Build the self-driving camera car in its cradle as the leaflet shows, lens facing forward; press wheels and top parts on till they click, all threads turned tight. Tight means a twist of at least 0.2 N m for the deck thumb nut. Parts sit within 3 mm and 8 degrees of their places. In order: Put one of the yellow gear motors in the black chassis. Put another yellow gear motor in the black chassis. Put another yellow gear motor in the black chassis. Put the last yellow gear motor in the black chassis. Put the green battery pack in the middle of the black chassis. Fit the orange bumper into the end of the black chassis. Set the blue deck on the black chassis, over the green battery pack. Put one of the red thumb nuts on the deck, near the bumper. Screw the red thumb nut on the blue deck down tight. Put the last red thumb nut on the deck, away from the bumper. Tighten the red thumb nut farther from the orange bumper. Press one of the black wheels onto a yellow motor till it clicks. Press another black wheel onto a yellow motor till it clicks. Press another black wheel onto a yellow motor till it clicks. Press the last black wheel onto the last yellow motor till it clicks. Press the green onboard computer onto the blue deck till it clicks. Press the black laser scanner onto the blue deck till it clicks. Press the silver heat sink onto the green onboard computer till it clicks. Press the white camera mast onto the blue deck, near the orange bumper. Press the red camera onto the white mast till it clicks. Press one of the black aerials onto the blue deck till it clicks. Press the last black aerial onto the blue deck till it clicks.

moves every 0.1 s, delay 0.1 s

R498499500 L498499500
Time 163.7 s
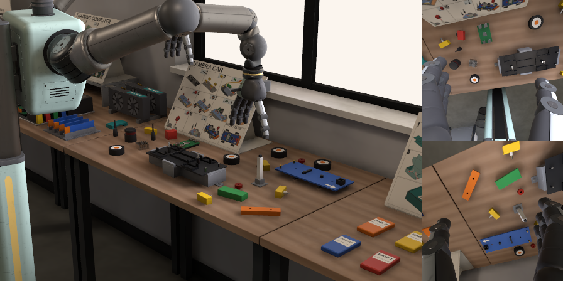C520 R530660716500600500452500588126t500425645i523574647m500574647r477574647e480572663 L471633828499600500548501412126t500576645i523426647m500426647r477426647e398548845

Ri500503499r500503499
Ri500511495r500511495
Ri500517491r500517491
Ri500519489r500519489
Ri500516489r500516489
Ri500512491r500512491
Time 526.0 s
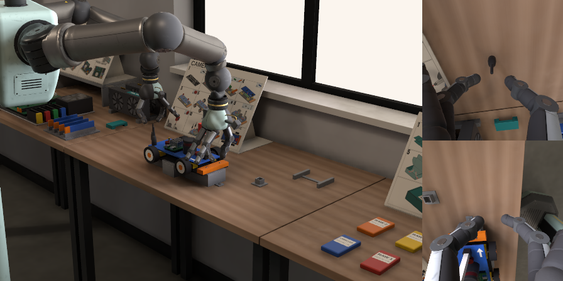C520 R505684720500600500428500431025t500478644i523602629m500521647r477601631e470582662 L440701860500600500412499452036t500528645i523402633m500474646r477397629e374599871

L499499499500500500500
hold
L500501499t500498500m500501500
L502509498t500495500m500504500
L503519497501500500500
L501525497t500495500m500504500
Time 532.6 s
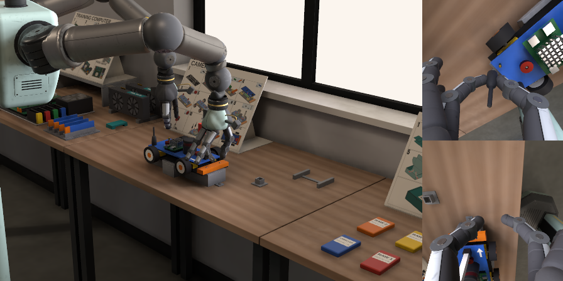C520 R505684720500600500428500431025t500478644i523602629m500521647r477601631e469582662 L459687808501600505491505401010t500513644i523421645m500486645r477417644e404573837

L501507494500518500500
L499512497500509500500
L498510499500504500500
L499503500
hold
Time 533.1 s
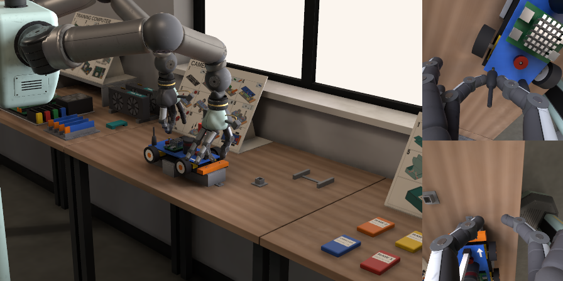C520 R505684720500600500428500431025t500478644i523602629m500521647r477601631e469582662 L460691806501600505462505408010t500513644i523421645m500486645r477417644e406574833

hold
L498504500499500501500
L497509500
L498510500500500501500
L499507500
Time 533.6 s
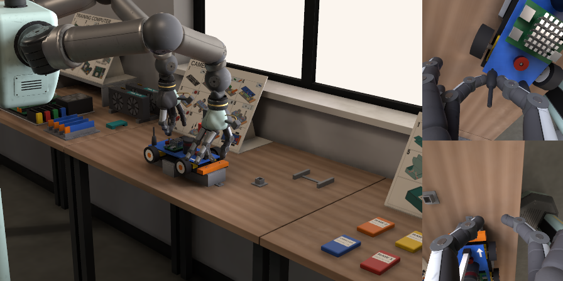C520 R505684720500600500428500431025t500478644i523602629m500521647r477601631e469582662 L460693805500600504462504408010t500513644i523421645m500486645r477417644e407576833

L498504500
hold
hold
L498503500
L499507500
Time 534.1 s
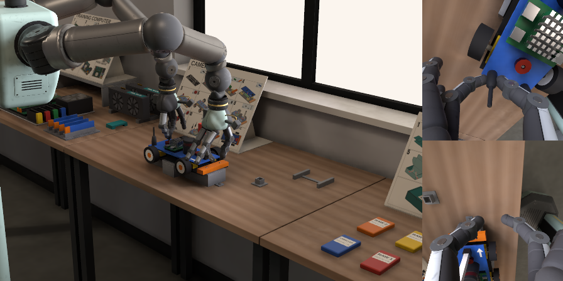C520 R505684720500600500428500431025t500478644i523602629m500521647r477601631e469582662 L460695805500600504462504408010t500513644i523421645m500486645r477417644e407577832

L499509500
L499508501
L498508501
hold
L498501501
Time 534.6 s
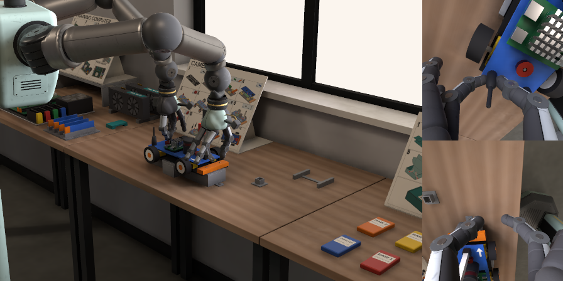C520 R505683719500600500427500431025t500478644i523602629m500521647r477601631e470582662 L460698805500600505462504408009t500513643i523421645m500485645r477417644e408579832

L498495501
L498494500
hold
hold
hold
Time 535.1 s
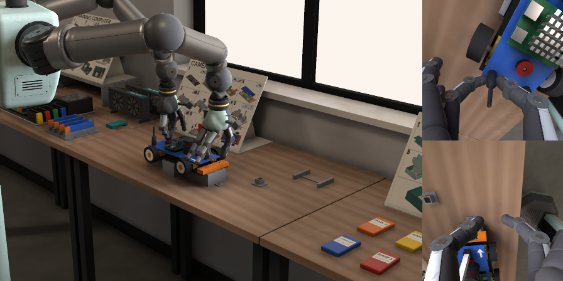C520 R505684720500600500428500431025t500478644i523602629m500521647r477601631e469582662 L460697805500600504462504408010t500513643i523421645m500486645r477417644e408578832

hold
L499497501t500480490m500531483
L499498501500501500500t500495498m500508497
Lt500501500m500500501
L498498500499499500500m500499500
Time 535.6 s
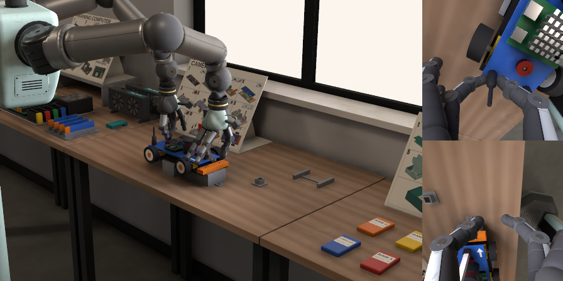C520 R505684720500600500428500431025t500478644i523602629m500521647r477601631e469582661 L460697806500600505461504408012t500514644i523421645m500485646r477417644e408578832

L498499500499499500500t500500499
L498500500500501500500t500500499m500500499
L499495501t500503500m500498499
L499489501t500509500i500490495m500494499r500492495
L498479500t500509501i500486492m500494500r500488492
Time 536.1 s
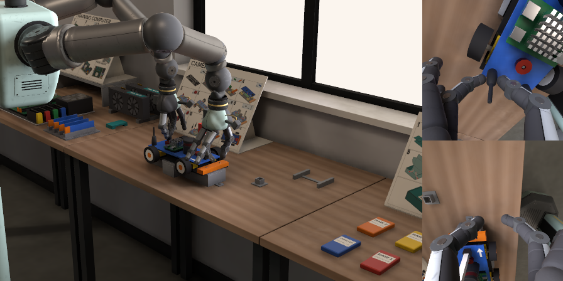C520 R505684720500600500428500431025t500478644i523602629m500521647r477601631e469582662 L460695806500600504461504408017t500516644i523421645m500482646r477417643e407578832

L498473500i500483489m500496501r500485489
L498474500i500486490r500488491
L498479500i500490492r500491493
L499488500i500494495
L499496500
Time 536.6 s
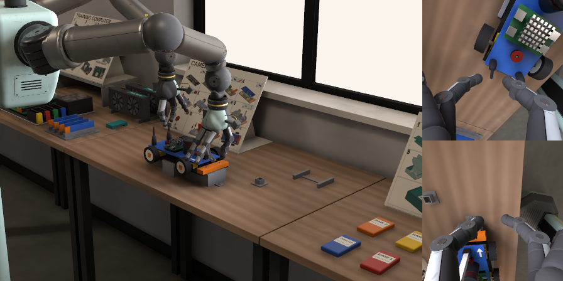C520 R505683720500600500428500431025t500478644i523602629m500521647r477601631e469582662 L460684805500600504461504408030t500524644i523400632m500477647r477399631e404570833

Li500498498
Lr500499499
R498497500t500498501m500502500 L498497500t500503500m500498500
R499490498t500495501m500505500 L498487500t500506500m500495500
R500480495t500491500m500508499 L497476502t500509500m500491500
R500468492t500489500m500510500 L490467506t500511500m500489500
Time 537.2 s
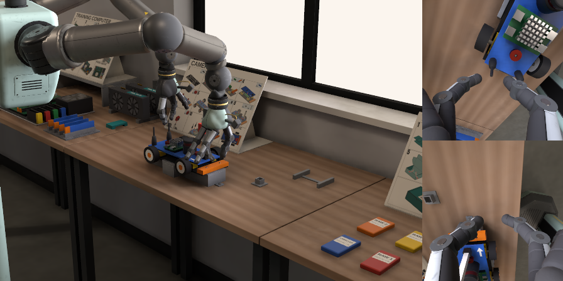C520 R505682719500600500428500431028t500477645i523602629m500522647r477601631e469581661 L460681805500600504461504408034t500526645i523398629m500475647r477398629e404568833

R501459490t500488500m500512500 L482462512t500512500m500489500
R501455489t500488500m500512500 L473464518t500512500m500489500
R501454489t500488500m500512500e491477495 L466469523t500512500m500488500
R501456489t500487500m500512500e490473498 L464471525t500512500m500488500
R502459490t500487500m500512500e490474500 L466473524t500513500m500488500
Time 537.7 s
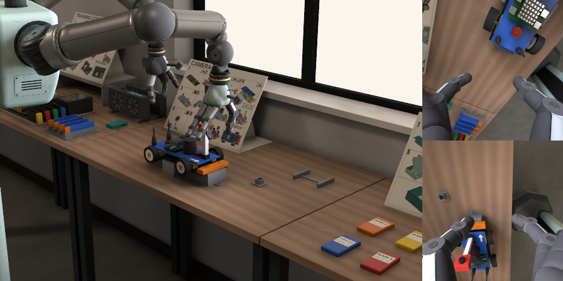C520 R506661714500600500427500431060t500461645i523602629m500539647r477601631e464573655 L449663813500600504461504408066t500542645i523398629m500459647r477397629e390555842

R502467492t500487500m500512500e491477503 L473478519t500513500m500488500
R501478494t500487500m500511500 L481485513t500513500m500489500
R500489497t500488500m500511500 L490493507t500512500m500489500
Rt500488500m500511500 Lt500512500m500489499
Rt500488500m500511500 Lt500510500m500489499
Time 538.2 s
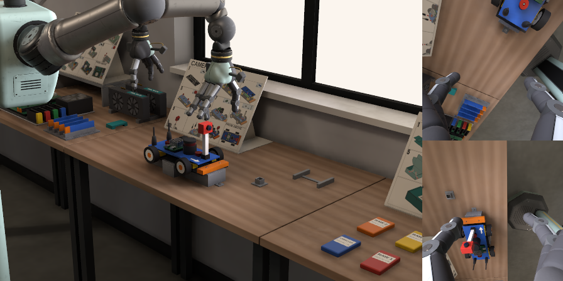C520 R507646710500600500427500431096t500443645i523602629m500556647r477601631e460563654 L437653821500600504461504408101t500560645i523398629m500441647r477397629e376548850

Rt500488500m500511500 Lt500510501m500489500
Rm500510499 Lm500492500
Rt500493500 Lt500506499
Rt500495500 L498499500
R498498501t500497499 L498499500
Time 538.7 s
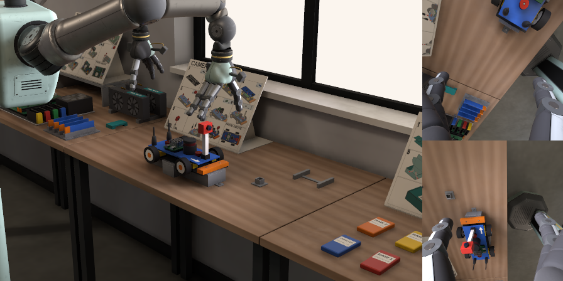C520 R508646710500600500427500431126t500428646i523602629m500573647r477601631e460563654 L437653821499600504461504408126t500573646i523398629m500426646r477397629e376548850

Rm500501500 Lt500502500
hold
R498499500
hold
hold
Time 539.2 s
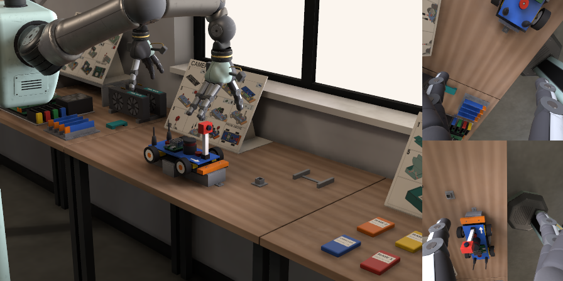C520 R507646710500600500427500431126t500425645i523602629m500574646r477601631e460563654 L437653821499600504461504408126t500576645i523398629m500426647r477397629e376548850

hold
hold
hold
hold
hold
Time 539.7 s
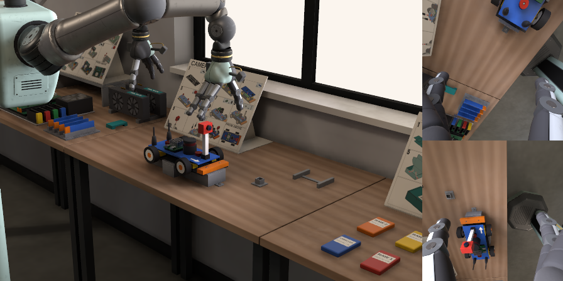C520 R507646710500600500427500431126t500425645i523602629m500574646r477601631e460563654 L437653821499600504461504408126t500576645i523398629m500426647r477397629e376548850

done
